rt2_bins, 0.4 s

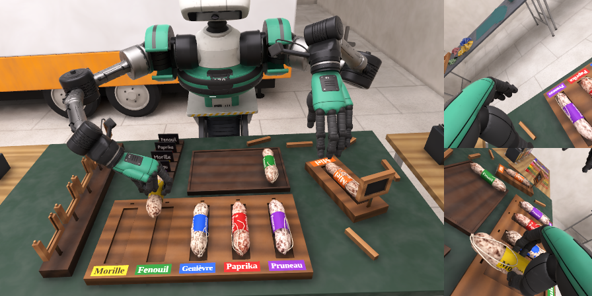R 539 -184 937, -2 10 -100, 2 100 10, 31, tips 14 28 124, 24 73 125, 6 74 124, -10 43 56, -22 42 50. L 580 215 1110, 0 0 -100, -100 1 0, 96, tips 15 12 123, 21 -106 124, 4 -106 125, -13 -107 122, -28 -104 102. Base. Camera 1141 22 1485, -82 -2 -57, 1 100 -5

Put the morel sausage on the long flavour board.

0 167 77 106 128 128 128 213 128 128 128 128 128 128 128 128 128 128 128 128 128 128 128 128 128 128 128 128 128 0 128 128 128 128 128 128 128 128 128 128 128 128 128 128 128 128 128 128
